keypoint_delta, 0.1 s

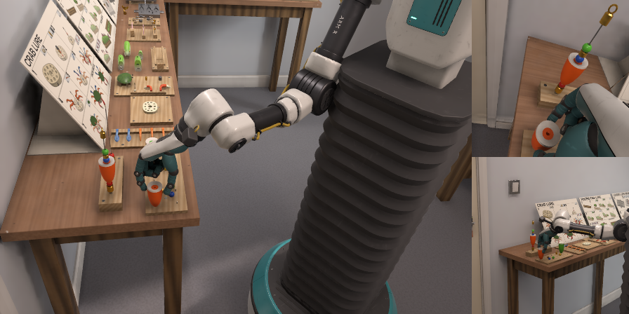R -120 625 650, -3 97 -26, -99 1 15, 23, tips 15 21 125, 15 73 125, 6 44 74, -10 40 66, -21 39 59. Base. Camera 691, 6 62 78, 100 -10 0

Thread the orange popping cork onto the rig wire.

R500500500493500501507500499t500505500i500495500m500500500r500500500l501500500 B500500500
